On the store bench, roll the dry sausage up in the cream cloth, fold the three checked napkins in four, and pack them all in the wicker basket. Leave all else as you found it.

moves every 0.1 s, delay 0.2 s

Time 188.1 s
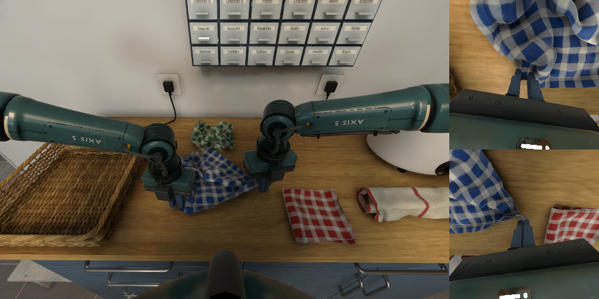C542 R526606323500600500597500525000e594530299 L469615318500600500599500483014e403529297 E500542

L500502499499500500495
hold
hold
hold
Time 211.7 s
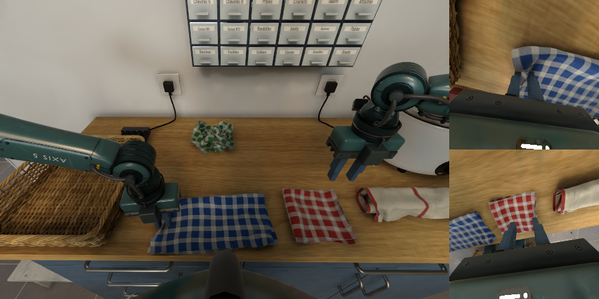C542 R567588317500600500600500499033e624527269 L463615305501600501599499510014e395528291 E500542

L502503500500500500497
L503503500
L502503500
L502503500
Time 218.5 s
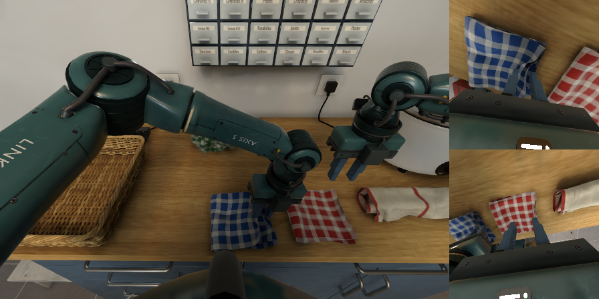C542 R567587317500600499600500499033e624527269 L525612308484599498598516510024e463529306 E500542

L510500501501500493500
L509499501501500493500
L506495500500500495500
L504491500
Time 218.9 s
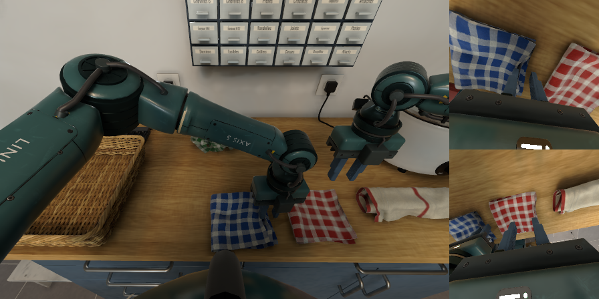C542 R567587317500600499600500499033e624527269 L529612308496600500599504510024e461530306 E500542

L501488501
L497486501
L490483503500501500500
L485480505500502500500
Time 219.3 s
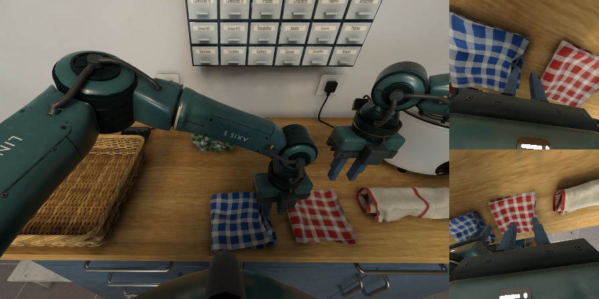C542 R567587317500600499600500499033e624527269 L531609308500600500599500510024e459529306 E500542

L481479505500502500500
L479479506500502500500
L478480506500502500500
L478483506500502501500
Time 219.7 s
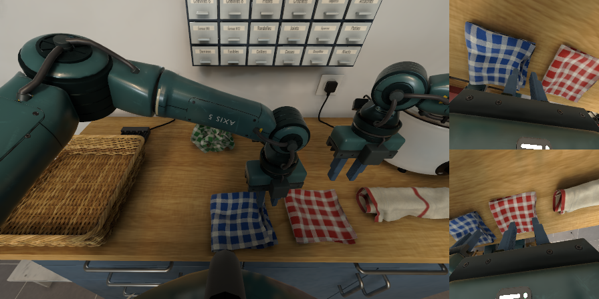C542 R567587317500600499600500499033e624527269 L525601310500600500600500508024e452524307 E500542

L478487506
L479490507499501500503
L480494507
L480496506500501500500
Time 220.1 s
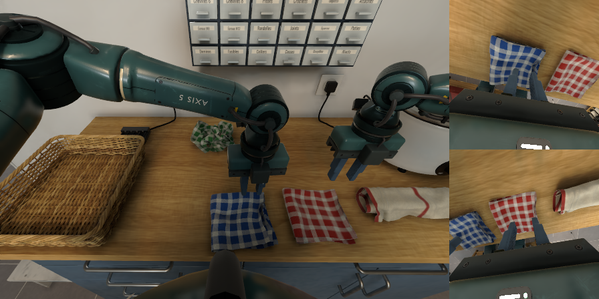C542 R567587317500600499600500499033e624527269 L516593313500600501600500505024e442519306 E500542

L480497506
L480497507
L479497507
L479496506500501500500
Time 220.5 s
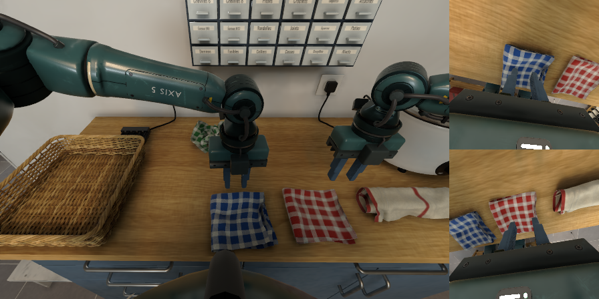C542 R567587317500600499600500499033e624527269 L506591316500600500600500504027e431519305 E500542

L480496506
L480497507500501500503
L480497506
L480497506
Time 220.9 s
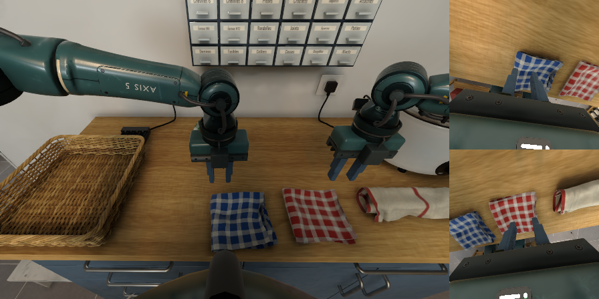C542 R567587317500600500600500499033e624527269 L498589319500600500600500503027e424518304 E500542

L480497507500501501500
L480497507
L480496506500501500500
L480497506e483498492
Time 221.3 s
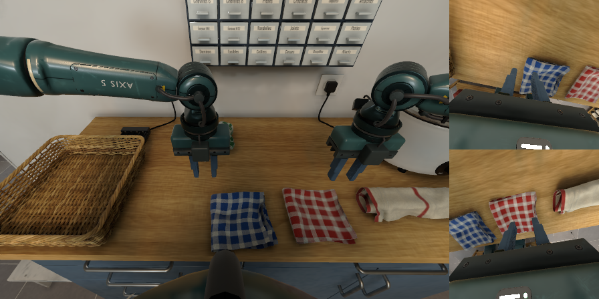C542 R567587317500600500600500499033e624527269 L489588322500600500600500502030e417519301 E500542

L480497507500501500503e485497492
L480497507
L479496507
L481497506
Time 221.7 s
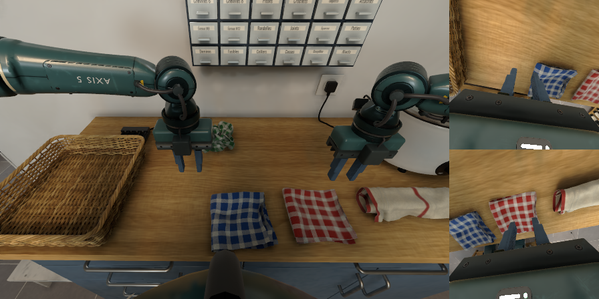C542 R567587317500600499600500499033e624527269 L480586325500600500600500500033e410518298 E500542

L489498503
L497499501
hold
L500500500
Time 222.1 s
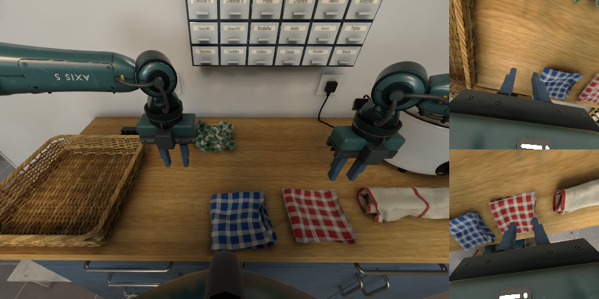C542 R567587317500600499600500499033e624527269 L472585328500600500600500500033e404519295 E500542

R497500502 L499501502
R486502514502500500500 L498502511501500500500
R475504526504500500500 L496504521503500500500
R470505532504500500500 L495505526504500500500
